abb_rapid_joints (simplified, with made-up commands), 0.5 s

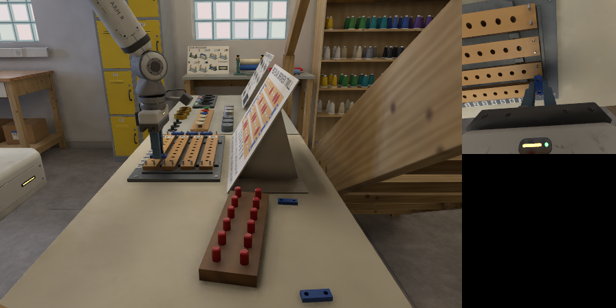R joints -36 30 120 0 30 37, 428 263 63, 0 0 -100, -3 -100 0, 15. Torso joints 536. Camera 636 -512 348, -2 94 -35, 100 2 -1
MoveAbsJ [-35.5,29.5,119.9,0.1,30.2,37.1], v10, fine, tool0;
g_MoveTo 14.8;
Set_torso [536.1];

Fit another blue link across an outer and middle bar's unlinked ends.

MoveAbsJ [-35.6,30.4,120.0,0.1,29.3,37.1], v10, fine, tool0;
g_MoveTo 0.0;
